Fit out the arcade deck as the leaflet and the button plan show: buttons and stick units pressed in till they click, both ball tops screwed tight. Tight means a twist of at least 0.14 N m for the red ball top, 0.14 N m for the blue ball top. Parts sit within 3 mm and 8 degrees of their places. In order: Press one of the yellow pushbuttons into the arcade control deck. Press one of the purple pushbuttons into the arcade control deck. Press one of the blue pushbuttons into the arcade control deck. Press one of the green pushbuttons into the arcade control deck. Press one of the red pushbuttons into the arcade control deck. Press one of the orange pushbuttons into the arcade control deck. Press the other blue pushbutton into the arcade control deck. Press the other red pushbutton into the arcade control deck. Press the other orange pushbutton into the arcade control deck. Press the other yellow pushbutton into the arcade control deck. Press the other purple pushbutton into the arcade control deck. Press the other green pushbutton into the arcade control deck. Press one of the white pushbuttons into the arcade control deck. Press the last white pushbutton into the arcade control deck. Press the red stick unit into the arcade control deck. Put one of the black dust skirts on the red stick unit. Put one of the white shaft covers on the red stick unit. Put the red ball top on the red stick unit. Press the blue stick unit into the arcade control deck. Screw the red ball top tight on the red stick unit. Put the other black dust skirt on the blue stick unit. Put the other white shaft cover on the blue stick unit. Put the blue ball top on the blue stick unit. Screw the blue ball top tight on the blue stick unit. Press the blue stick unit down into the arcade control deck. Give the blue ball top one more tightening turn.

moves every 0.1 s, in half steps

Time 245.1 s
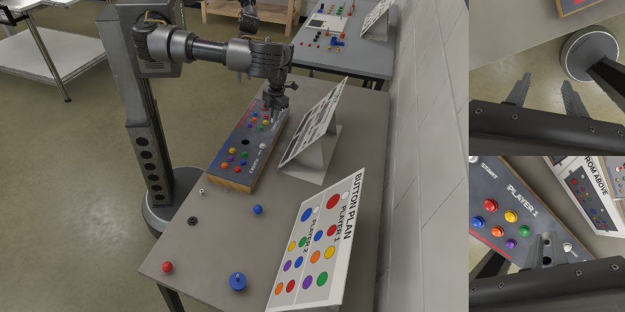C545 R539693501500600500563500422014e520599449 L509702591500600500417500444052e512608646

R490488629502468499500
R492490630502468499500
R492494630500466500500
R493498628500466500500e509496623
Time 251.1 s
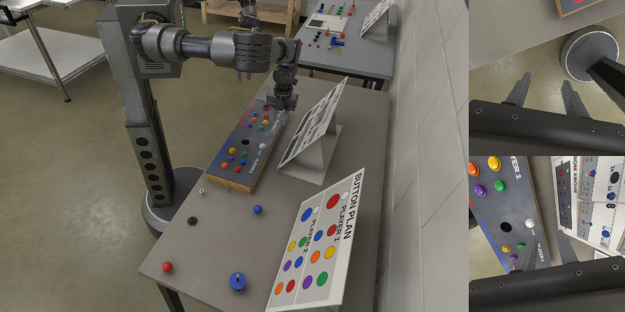C545 R542680472500600500594500465032e510586429 L509702592500600500417500444052e512608646

R509510378
R509516378
R508522380
R509532382e462516454
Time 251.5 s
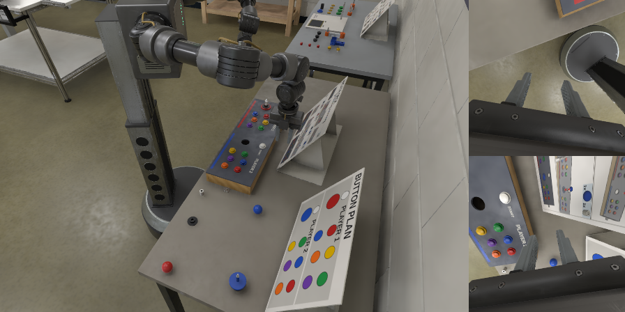C545 R543684449500600500594501465032e501589416 L509702591500600500417500444052e512608646

R509542387e468520462
R510556399e476528471
R505570419e486540482
R503572444e498538495
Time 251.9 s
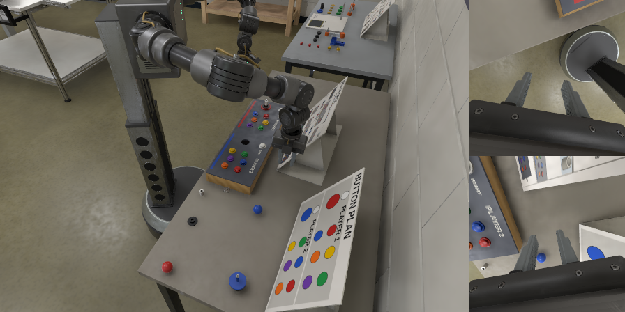C545 R544695431499600500594501465032e496594410 L509702591500600500417500444052e512608646

R502560471
R502538490
hold
R500504500
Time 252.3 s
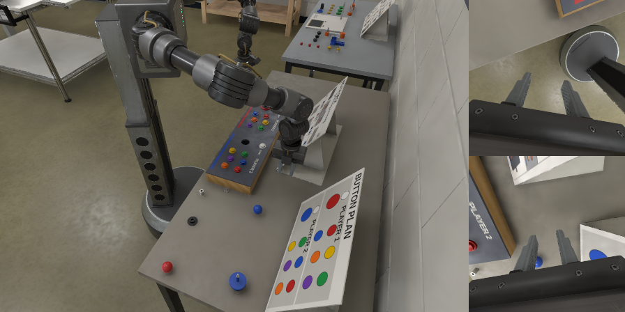C545 R545702428500600500594500465032e497599411 L509702591500600500417500444052e512608646

hold
hold
hold
B496500494
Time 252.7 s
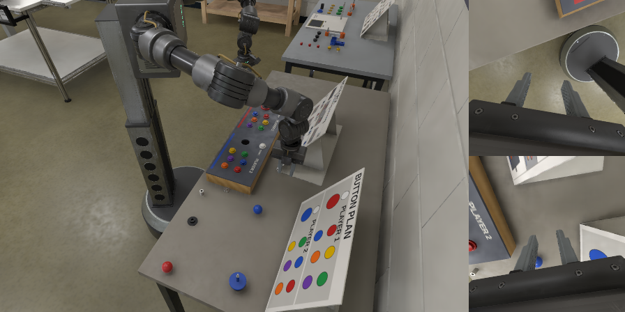C545 R545702428500600500593500465032e497599411 L509702591500600500417500444052e512608646

B490500483
B483500469
R492496497 B477501455
R491498495 L496496495 B470502442
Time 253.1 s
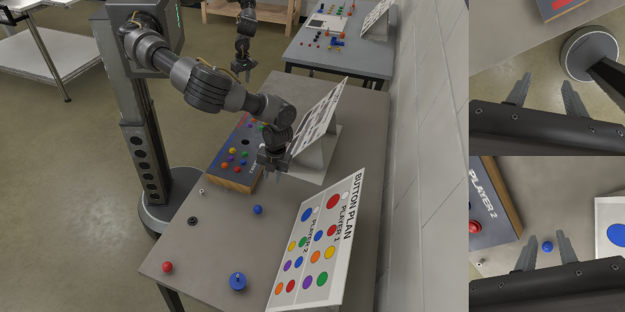C545 R527702417499600500590500456032e481599405 L505702583500600500413500451052e512608639

B465502433
B460503427
R498498501 L498500501 B457504421
R496496502500502500500 B454504415
